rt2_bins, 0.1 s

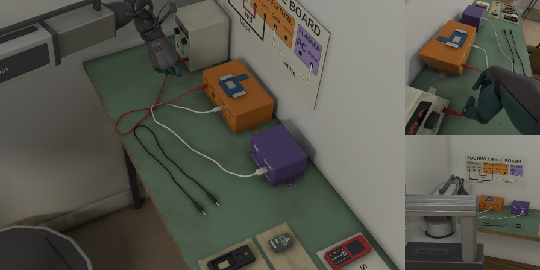R 748 -70 920, 48 16 -86, -36 -86 -36, 3, tips 18 31 103, 19 64 104, 6 36 85, -9 31 77, -18 32 69. Camera -9 -1044 1994, 44 50 -75, 74 -67 -1

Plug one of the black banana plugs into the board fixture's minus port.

0 119 112 128 126 132 114 234 128 129 129 128 128 128 128 128 128 128 128 128 128 128 128
